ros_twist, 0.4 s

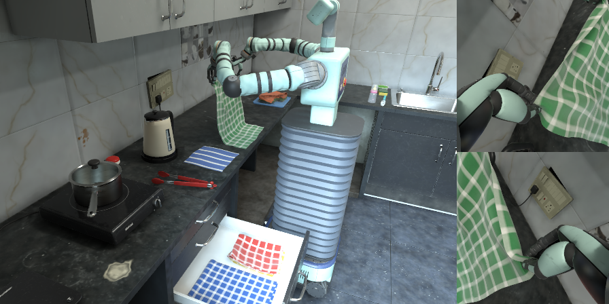R 523 -161 1122, -4 0 -100, 90 42 -4, 0, tips 13 36 103, 17 47 105, 3 45 104. L 532 118 1148, -4 0 -100, -89 46 4, 0, tips 13 -42 101, 19 -44 105, 4 -40 102. Base. Camera -236 1621 1597, 37 -82 -45, -91 -42 2

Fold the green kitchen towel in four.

right_twist: {linear: {x: 0.102, y: -0.001, z: -0.096}, angular: {x: 0.00, y: -0.02, z: 0.00}}
right_gripper: {position: 0.000}
right_thumb: {thumb_x: 0.000, thumb_y: 0.000, thumb_z: 0.000}
right_index: {index_x: 0.000, index_y: 0.000, index_z: 0.000}
right_middle: {middle_x: 0.000, middle_y: 0.000, middle_z: 0.000}
left_twist: {linear: {x: 0.108, y: 0.001, z: -0.102}, angular: {x: 0.00, y: -0.02, z: 0.02}}
left_gripper: {position: 0.000}
left_thumb: {thumb_x: 0.000, thumb_y: 0.000, thumb_z: 0.000}
left_index: {index_x: 0.000, index_y: 0.000, index_z: 0.000}
left_middle: {middle_x: 0.000, middle_y: 0.000, middle_z: 0.000}
cmd_vel: {linear: {x: 0.000, y: 0.000}, angular: {z: 0.000}}
